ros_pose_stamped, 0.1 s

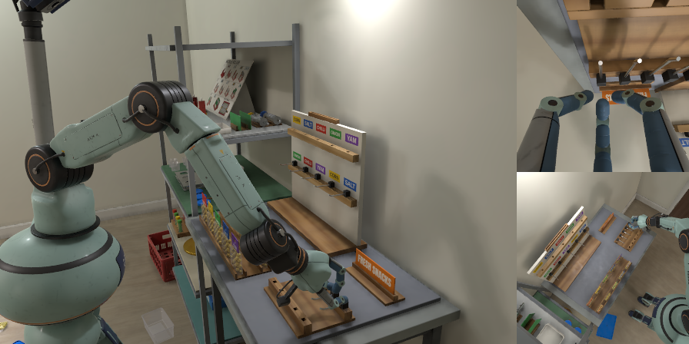R 549 -430 96, 74 3 -67, 35 84 42, 22, tips 0 -25 147, 20 12 146, 8 -5 130. Base. Camera 102 -1073 636, 35 88 -31, 92 -38 -4
pose: {position: {x: 0.5488, y: -0.4296, z: 0.0955}, orientation: {x: 0.256, y: 0.877, z: 0.129, w: 0.387}}
gripper: {position: 0.0220}
thumb: {thumb_x: 0.0000, thumb_y: -0.0247, thumb_z: 0.1468}
index: {index_x: 0.0199, index_y: 0.0120, index_z: 0.1464}
middle: {middle_x: 0.0077, middle_y: -0.0047, middle_z: 0.1302}
base: {forward: 0.0000, left: 0.0000, turn_left: 0.000}

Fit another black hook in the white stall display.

pose: {position: {x: 0.5540, y: -0.4300, z: 0.0793}, orientation: {x: 0.256, y: 0.877, z: 0.128, w: 0.387}}
gripper: {position: 0.0221}
thumb: {thumb_x: 0.0000, thumb_y: -0.0244, thumb_z: 0.1467}
index: {index_x: 0.0200, index_y: 0.0120, index_z: 0.1462}
middle: {middle_x: 0.0078, middle_y: -0.0047, middle_z: 0.1300}
base: {forward: 0.0001, left: 0.0000, turn_left: 0.000}
